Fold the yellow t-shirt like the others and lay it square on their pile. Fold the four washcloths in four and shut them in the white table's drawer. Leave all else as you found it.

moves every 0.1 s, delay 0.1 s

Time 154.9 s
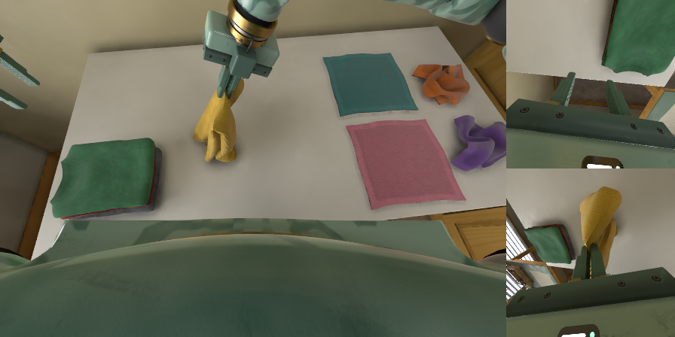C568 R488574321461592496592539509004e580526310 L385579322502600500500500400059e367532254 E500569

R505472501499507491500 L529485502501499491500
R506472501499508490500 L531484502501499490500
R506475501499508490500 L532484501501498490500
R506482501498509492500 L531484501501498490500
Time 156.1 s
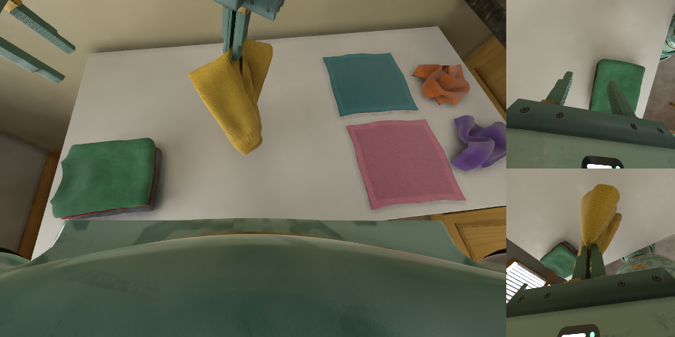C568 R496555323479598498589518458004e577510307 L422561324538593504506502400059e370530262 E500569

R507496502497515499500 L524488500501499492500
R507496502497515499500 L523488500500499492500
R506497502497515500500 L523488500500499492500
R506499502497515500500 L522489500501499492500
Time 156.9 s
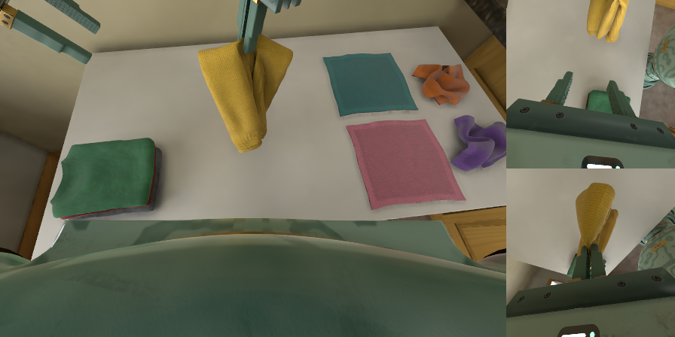C568 R501554325480598498562511422004e581510307 L441552325557582506509501400059e371529265 E500569

R505500501497515500500 L518490498500499492500
R504500501497515500500 L517490498500499492500
R504499501497515499500 L517491498500499493500
R504499501496515499500 L516491498500500493500
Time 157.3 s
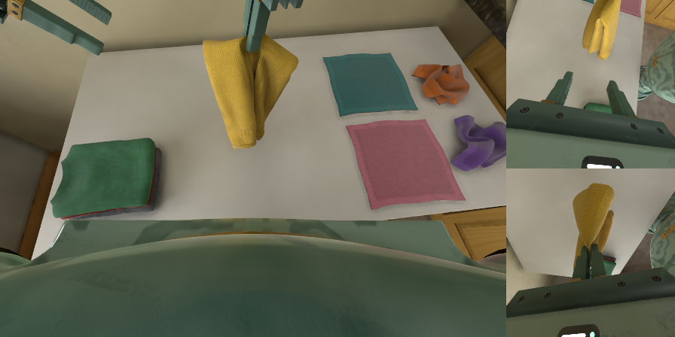C568 R502554326479598498543507410004e583511307 L448548324566575507510501401059e372530266 E500569

R504499501496515500500 L515491498501500493500
R503500500497515500500 L515492498501499493500
R503499500497515500500 L514492497500499493500
R502499500498512500500 L510493497500500494500
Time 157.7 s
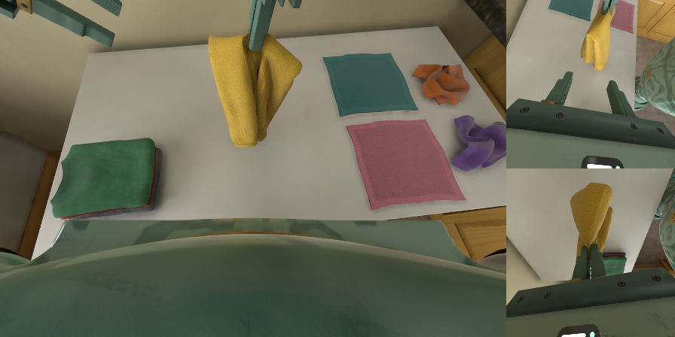C568 R504554326479598498522502402004e584512306 L455544324573568509511500401059e372531267 E500569

R501499500499508500500 L507495499500500496500
hold
hold
L500500499
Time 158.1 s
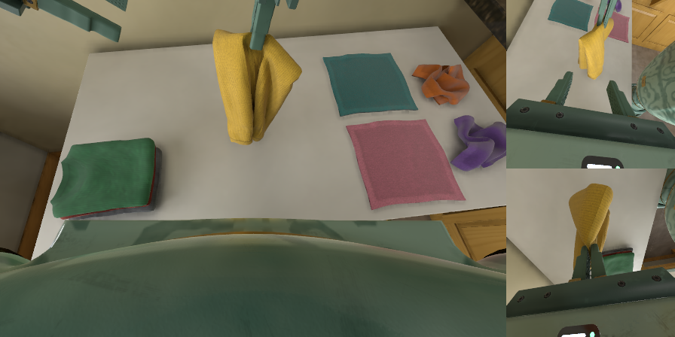C568 R504554326479598498512501401004e584512306 L457543323576565508511500401059e372531267 E500569

hold
hold
hold
hold
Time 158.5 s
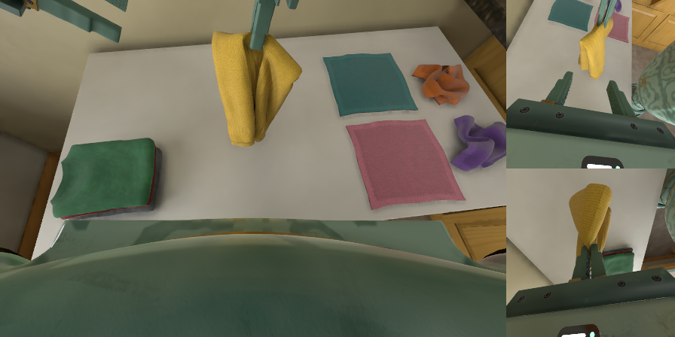C568 R504554326479598498512501401004e584512306 L457543323576565509511500401059e372531267 E500569

hold
hold
hold
hold
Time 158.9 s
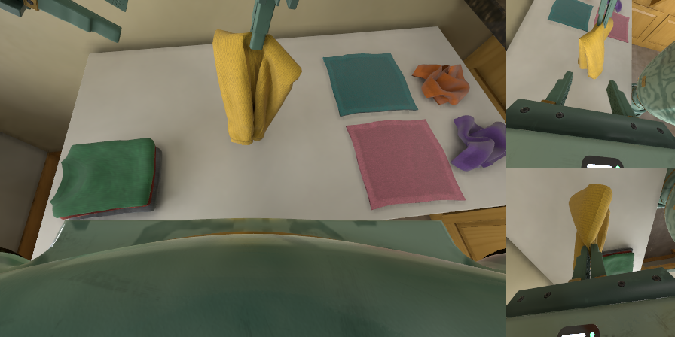C568 R504554326479598498512501401004e584512306 L457543323576565508511500401059e372531267 E500569

hold
R500500499500501500500
hold
hold
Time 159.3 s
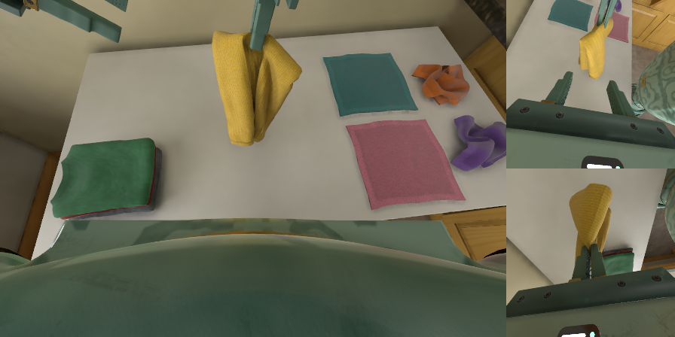C568 R504554326479598498511501401004e584512306 L457543323576565509511500401059e372531267 E500569

R501499500
hold
hold
hold
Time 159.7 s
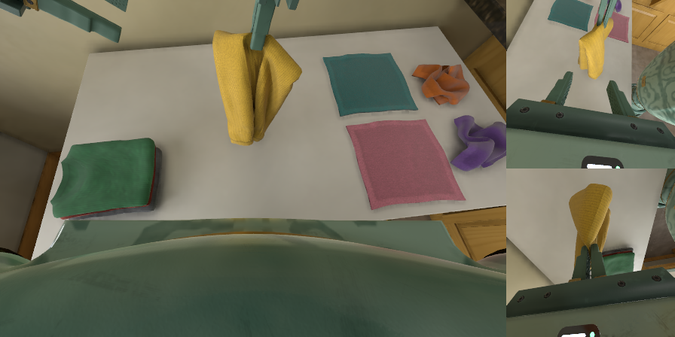C568 R504554326479598498511501401004e584512306 L457543323576565509511500401059e372531267 E500569

hold
hold
hold
hold
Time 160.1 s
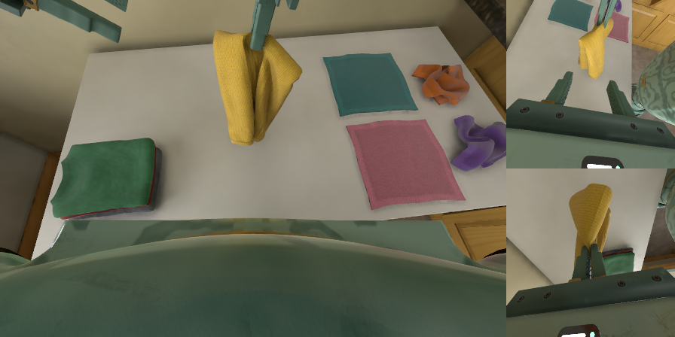C568 R504554326479598498511501401004e584512306 L457543323576565508511500401059e372531267 E500569

hold
R500499499500497500500 L505501499501500498500
R500499499501494500500 L509502499501500497500
R500499499502490500500 L514504499500500496500
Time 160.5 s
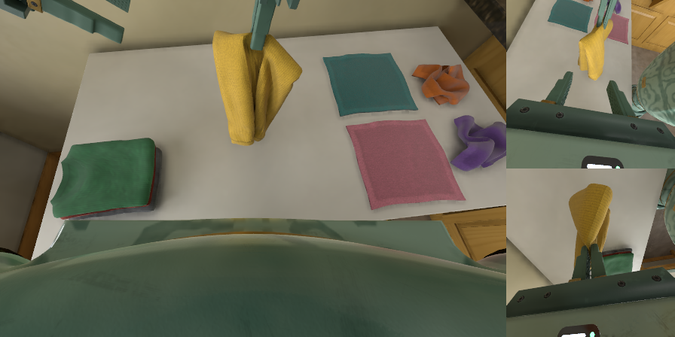C568 R504554326479598498516501401004e584512306 L459543323577563509511500401059e372532267 E500569

R500500499502488500500 L517505500501500494500
R500500500502487500500 L519506500501500494500
R500499499503487500500 L519506500501500494500
R501499499503487500500 L519505499501500494500
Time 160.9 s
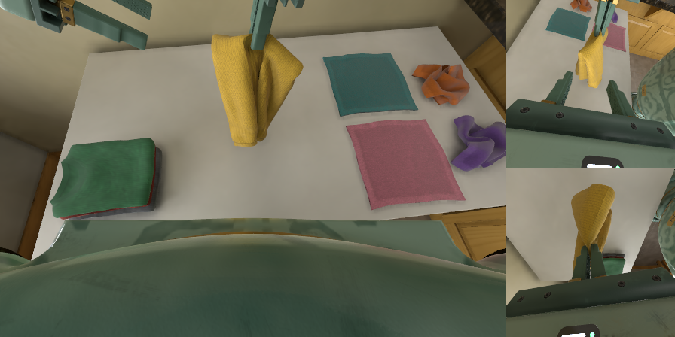C568 R504554326480598497534505406004e584511306 L467546324582556509511500401059e373534269 E500569

R501499499503487501500 L518505499501500494500e502504504
R500500499503487501500 L518505499501500494500
R500500499503487500500 L519506500500500494500
R500499500502487500500 L519506500500500493500
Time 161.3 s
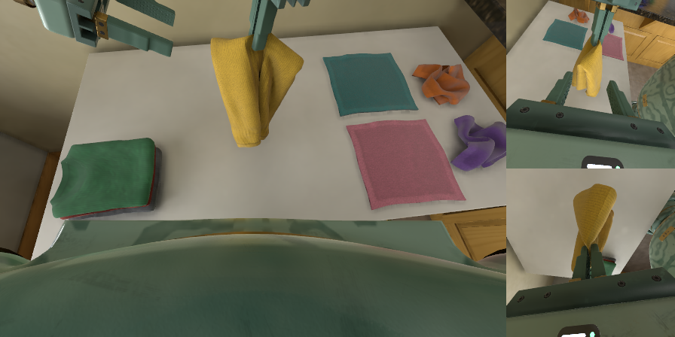C568 R504554326480598498551509415004e584511306 L475548324587549510511500401059e375537272 E500569

R500499500502487500500 L518505499501500494500
R500499499502489500500 L514504499501500495500
R500499499502493501500 L510503499
R500499499501497501500 L505501500500500498500
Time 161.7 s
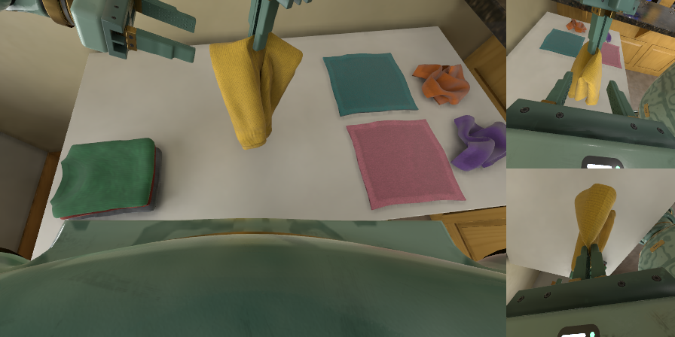C568 R504554326480598497564511424004e584510306 L481551324590542510511500401059e376540274 E500569

hold
hold
hold
hold
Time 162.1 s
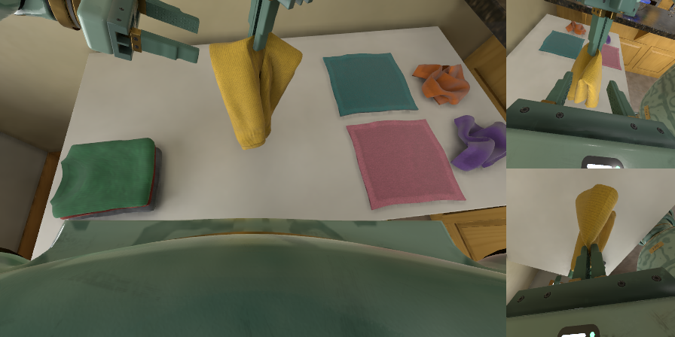C568 R504554326479598497564511424004e584510306 L481551324590542510511500401059e376540274 E500569

hold
R500499500500499500500
hold
hold
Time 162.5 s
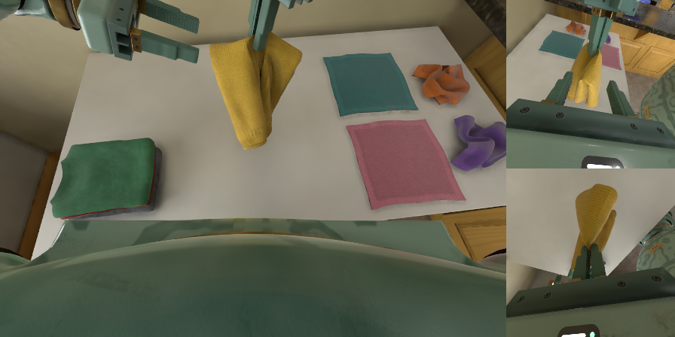C568 R504554326479598497565511425004e584510306 L481551324590542510511500401059e376540274 E500569

hold
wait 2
L504502499
L509504500
L513506500
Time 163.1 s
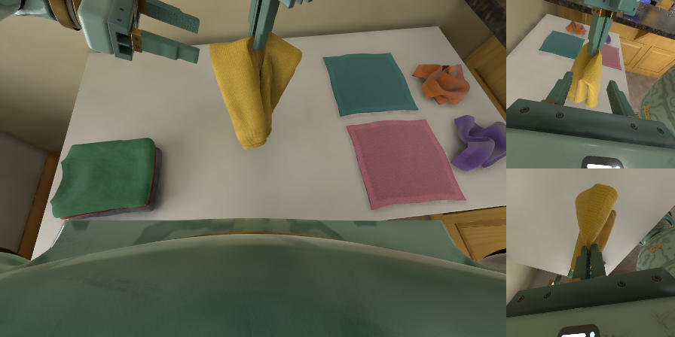C568 R504554326480598497565511425004e584510306 L482551324590542510511500401059e377541276 E500569

L516507501
L518508501
L518509501500499501500
L518509500e509499512
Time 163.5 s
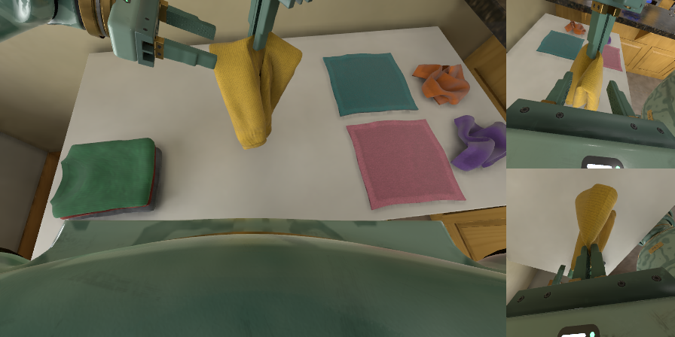C568 R504554326480598497565511425004e584510306 L489555325590542510511500401059e381543281 E500569

L517508500
L513506500
L509504500
L504502500
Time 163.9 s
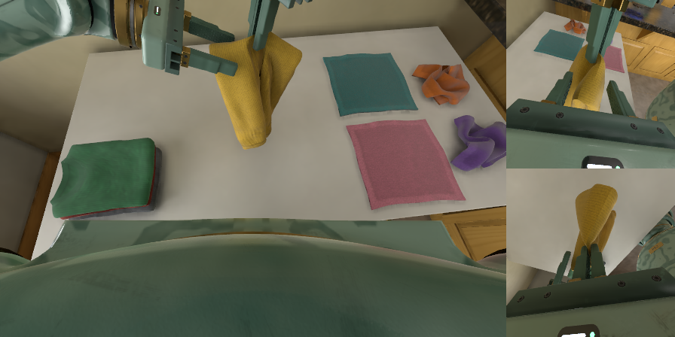C568 R504554326480598497565511425004e584510306 L495558325590543510511500401059e384543285 E500569

hold
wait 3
L500499499500500500460
L500499499500500500460
L500499500500500500460
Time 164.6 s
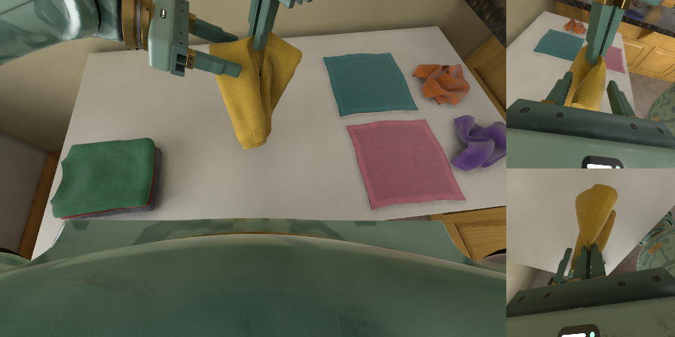C568 R504554326479598497565511425004e584510306 L496558325590543510512500401046e384543285 E500569

L500500500500500500490
L501500499500500500490
L501500499500500500490
L500499499501500500492
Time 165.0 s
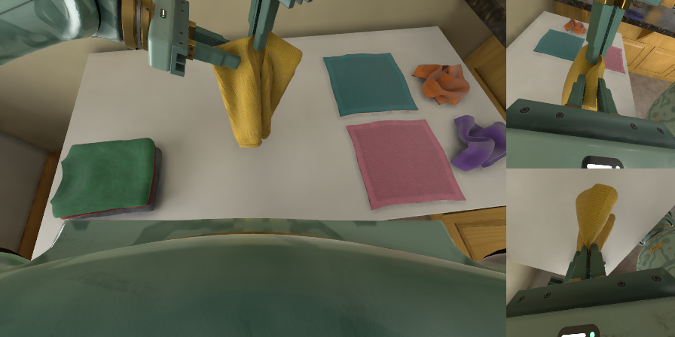C568 R504554326480598497565511425004e584510306 L496559325590543510512500401011e385543285 E500569

L500499500501500500494
R500500499 L500499500500500500495
hold
hold
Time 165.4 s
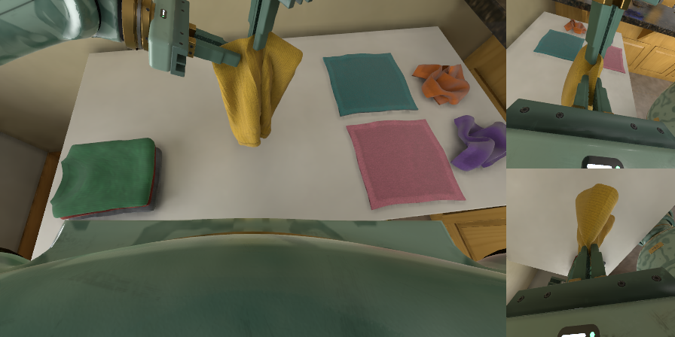C568 R505554326480598497565511425004e584510306 L496559325590543510511500401008e385543285 E500569

hold
hold
hold
hold
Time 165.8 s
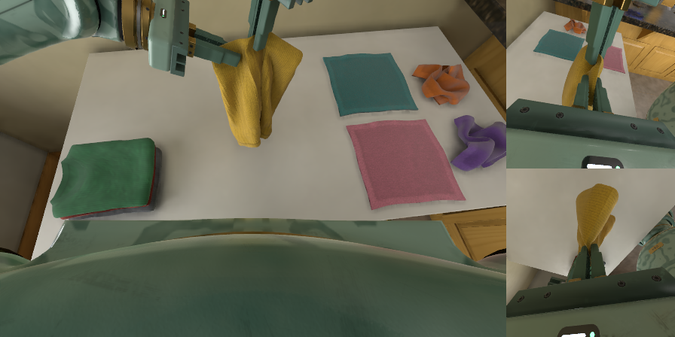C568 R505554326480598497565511425004e584510306 L496558325590543510511500401008e385543285 E500569

hold
hold
hold
hold
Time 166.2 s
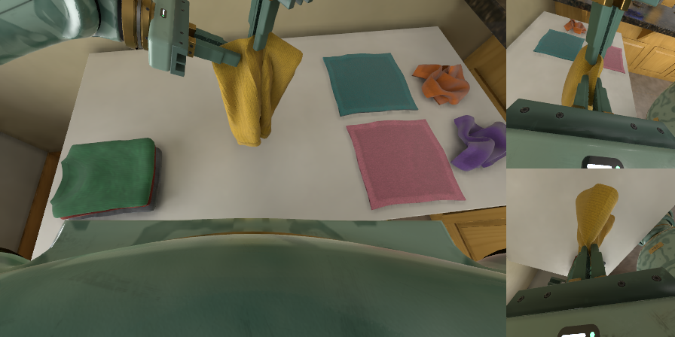C568 R505554326480598497565511425004e584510306 L496558325590543510511500401008e385543285 E500569

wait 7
R500499499500500500540
R500499499500500500540
R500500499500500500540
R500500500500500500517
hold
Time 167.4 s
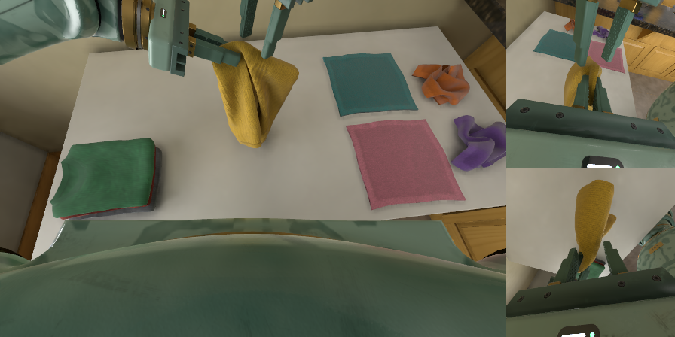C568 R505554326480598497565511425056e584510306 L496559325590543510511500401008e385543285 E500569

hold
hold
hold
R500499499
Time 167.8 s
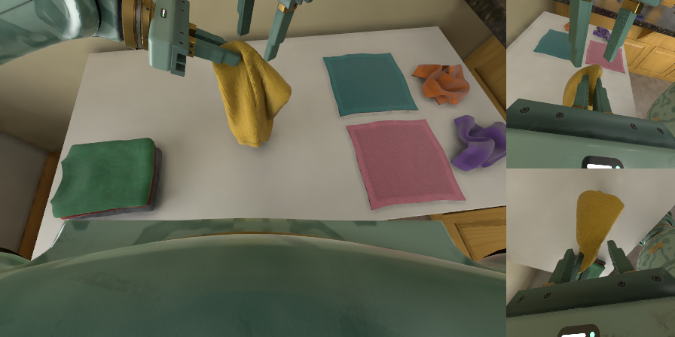C568 R505554326480598497565511425056e584510306 L496558325590543510511500401008e385543285 E500569

R501495499500501501500
R503490499500503502500
R508486500499506503500
R513484500497508505500
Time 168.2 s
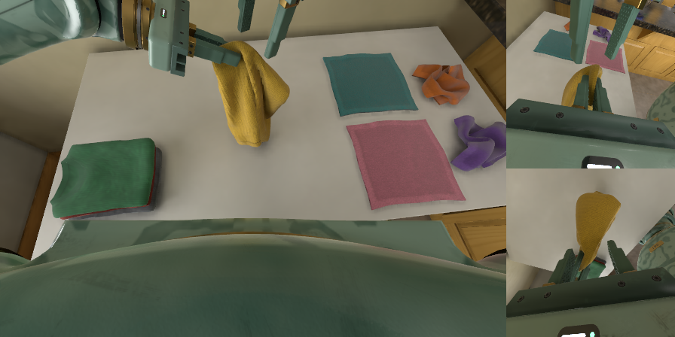C568 R505551326478597498562512423056e586510305 L496558325590543510511500401008e385543285 E500569

R516487501497510506500
R518491502496510506500
R517495501495510506500
R515498500495510506500
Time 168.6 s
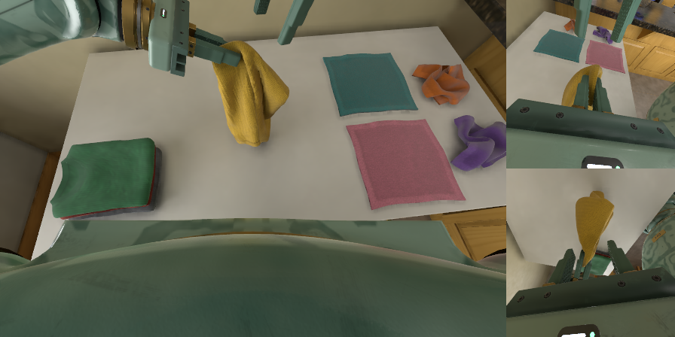C568 R512546327469595496549513414056e596512302 L496558325590543510511500401008e385543285 E500569

R515499500495510506500
R515499501494509507500
R515500501494509507500
R515501500495509506500
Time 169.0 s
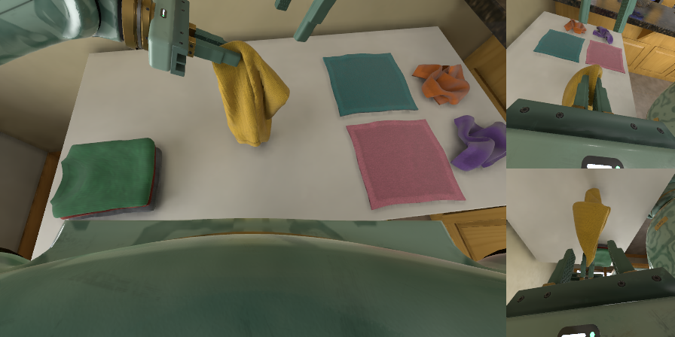C568 R519546327459591494535510407056e604517299 L496558325590543510511500401008e385543285 E500569

R515502500495510506500
R514502500495510507500
R514503500494509507500
R514504500494509506500
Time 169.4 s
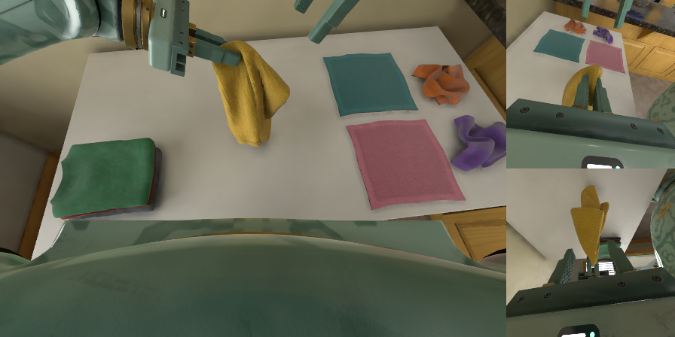C568 R525547328449586494521505402056e612523294 L496558325590543510511500401008e385543285 E500569

R511504500495507505500
R507503500497505503500
R504501500
hold
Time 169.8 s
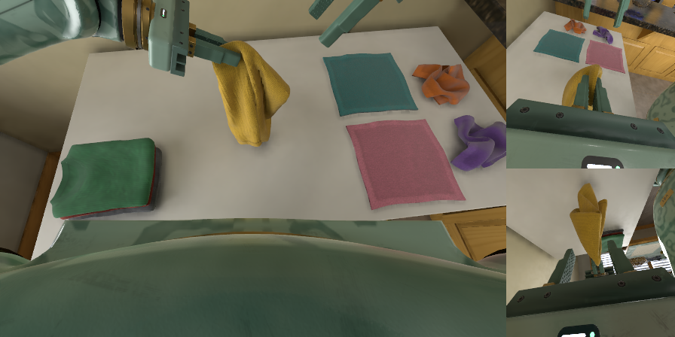C568 R529549328443582494511500401056e616526291 L496558325590543510511500401008e384543285 E500569

R500500499500500500500
hold
hold
R498501500502503501500 L500499501
